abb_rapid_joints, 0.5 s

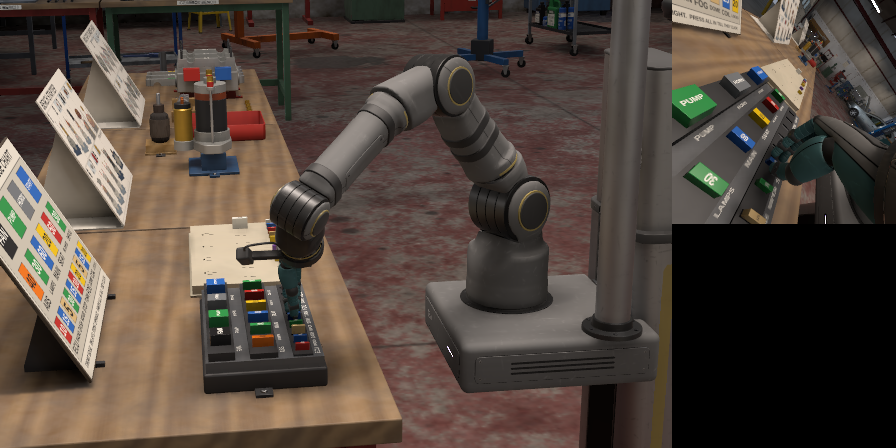R joints -30 30 9 91 -33 91 140, 419 146 46, -2 -7 -100, -6 -100 7, 7, tips 12 30 104, 19 48 106, 6 50 105. Torso joints 444. Base. Camera 534 1672 628, -11 -95 -29, -99 12 -1
MoveAbsJ [-29.6,30.1,9.0,90.8,-33.0,90.6,140.4], vmax, fine, tool0;
g_MoveTo 7.0;
Set_thumb [11.8,29.5,104.2];
Set_index [19.4,48.3,105.9];
Set_middle [6.1,50.0,104.9];
Set_torso [444.1];
Set_base [0.0,0.0,0.0];

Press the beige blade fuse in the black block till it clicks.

MoveAbsJ [-33.4,32.0,10.2,84.2,-33.4,95.3,140.5], vmax, fine, tool0;
g_MoveTo 14.0;
Set_thumb [12.4,26.1,104.2];
Set_index [19.3,52.9,105.4];
Set_middle [6.1,51.6,104.9];
Set_base [0.1,0.2,0.0];
